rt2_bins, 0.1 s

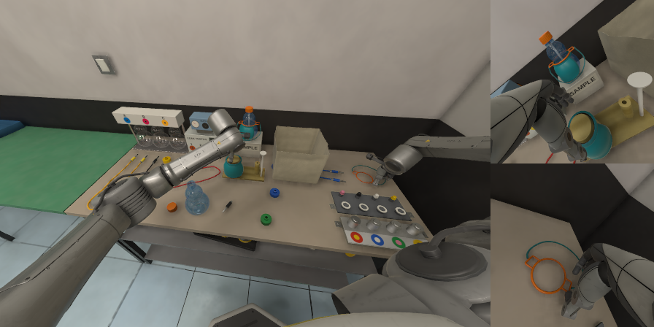R 440 -782 18, 0 1 -100, 39 -92 -1, 22, tips 15 24 122, 17 78 123, 7 47 80, -11 43 71. L 717 -163 131, 0 0 -100, -92 40 0, 92, tips 10 3 134, 25 -105 136, 6 -105 135, -11 -106 131. Base. Head -18 42. Camera 135 -30 602, 71 -23 -67, -31 -95 0

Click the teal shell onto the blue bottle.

0 128 128 124 127 129 126 203 128 128 128 128 128 128 128 128 128 128 128 128 128 128 128 128 128 128 30 128 128 128 128 128 128 128 128 128 128 128 128 128 128 128 128 128
